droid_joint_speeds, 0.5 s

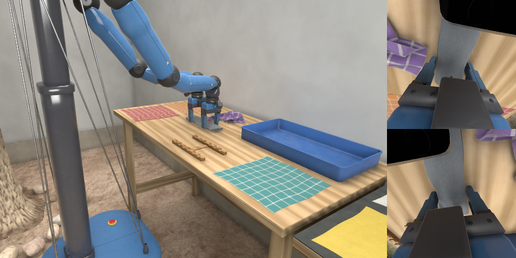R joints -16 31 54 2 -85 -74, 584 -58 14, -2 4 -100, 100 1 -2, 70. L joints -16 30 56 2 -85 -74, 583 66 15, 0 -3 -100, -100 0 0, 70. Torso joints 735. Base. Camera -263 -1201 478, 52 79 -32, 84 -54 1

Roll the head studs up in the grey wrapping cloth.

[0.00, -0.02, 0.13, 0.00, -0.11, 0.00, 0.21, 0.00, -0.02, 0.13, 0.00, -0.11, 0.00, 0.21, 0.000, 0.000, 0.000, 0.000]
